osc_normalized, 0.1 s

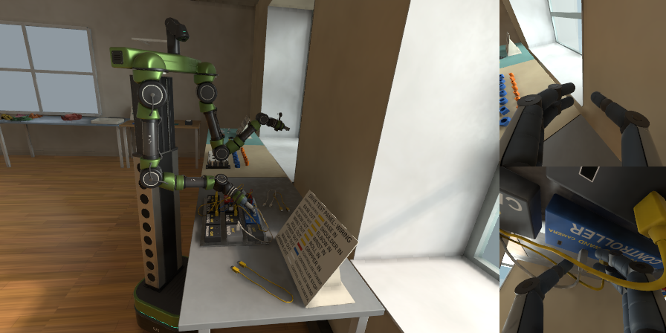R 476 43 65, 48 43 -76, -81 54 -21, 30, tips 0 -23 146, 12 27 147, -12 22 147. L 469 636 432, 15 93 -34, 98 -19 -9, 23, tips 0 21 145, 12 -20 146, -12 -20 146. Base. Camera 896 -1113 738, -34 88 -32, 93 37 5

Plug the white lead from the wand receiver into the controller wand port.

[-0.021, -0.014, 0.097, 0.000, 0.000, 0.000, 0.59, 0.000, 0.000, 0.000, 0.000, -0.031, -0.002, 0.000, 0.000, 0.000, 0.000, 0.000, 0.000, 0.000, 0.000, 0.000, 0.63, 0.000, 0.000, 0.000, 0.000, 0.000, 0.000, 0.000, 0.000, 0.000, 0.000, 0.000, 0.000]
